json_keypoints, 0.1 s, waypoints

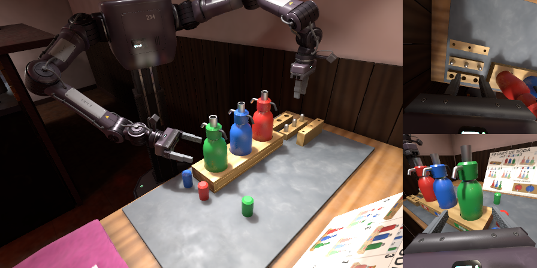R 580 0 121, 63 75 -21, 77 -64 0, 104. L 562 474 204, 0 0 -100, 36 -93 0, 42. Base. Camera 1194 -212 585, -79 31 -53, 42 91 -8
{"right": {"points": [505.0, -90.5, 146.3, 532.8, 39.3, 121.3, 627.8, -40.1, 121.5]}, "left": {"points": [562.3, 474.3, 324.0, 573.4, 445.0, 204.0, 550.8, 503.1, 203.9]}, "base": [0.0, 0.0, 0.000]}

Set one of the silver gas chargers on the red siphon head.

{"right": {"points": [505.4, -91.1, 146.3, 533.3, 38.6, 121.4, 628.3, -40.8, 121.6]}, "left": {"points": [552.8, 495.6, 313.3, 564.8, 466.8, 193.3, 540.0, 524.1, 193.4]}}
